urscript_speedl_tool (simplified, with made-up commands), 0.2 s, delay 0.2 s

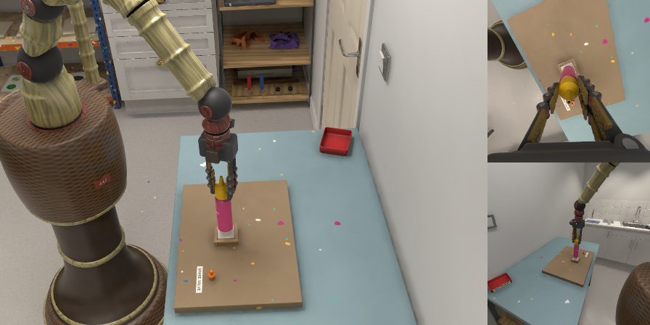R -99 1046 1120, 0 100 0, 96 0 -30, 38. Base. Camera 1275, -2 65 76, 100 4 0

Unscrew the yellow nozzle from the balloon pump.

speedl(in_tool([0.002, 0.000, -0.001, -0.01, 0.00, -2.08]), a=5)
rq_move(201)
set_base([0.000, 0.000, 0.00])
